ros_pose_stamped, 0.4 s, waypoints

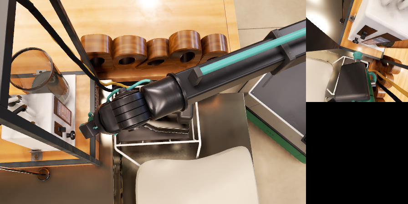R 496 920 221, 45 45 -77, 89 -24 38, 40. Camera 272 914 951, 19 -20 -96, -74 -67 -1
pose: {position: {x: 0.4964, y: 0.9202, z: 0.2212}, orientation: {x: -0.711, y: -0.615, z: -0.340, w: 0.025}}
gripper: {position: 0.0400}

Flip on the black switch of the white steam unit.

pose: {position: {x: 0.5228, y: 0.9466, z: 0.2019}, orientation: {x: -0.779, y: -0.527, z: -0.335, w: 0.066}}
